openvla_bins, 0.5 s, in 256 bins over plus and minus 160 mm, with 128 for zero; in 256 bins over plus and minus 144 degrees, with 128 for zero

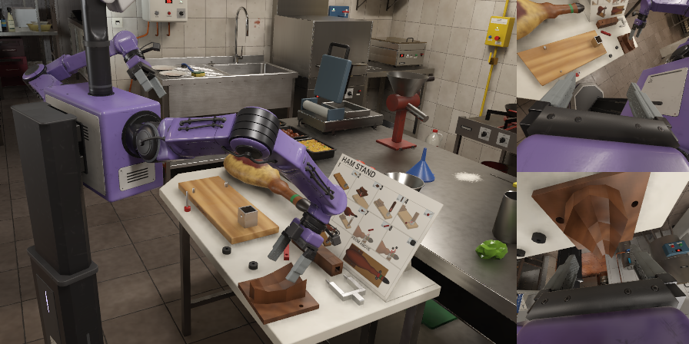R 64 246 1190, -56 82 7, 42 36 -83, 94. L -356 -281 1564, 54 83 -16, -22 -4 -97, 94. Base. Camera 774, 4 -92 -38

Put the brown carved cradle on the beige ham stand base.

115 156 133 128 128 128 255 128 128 128 128 128 128 255 128 128 128
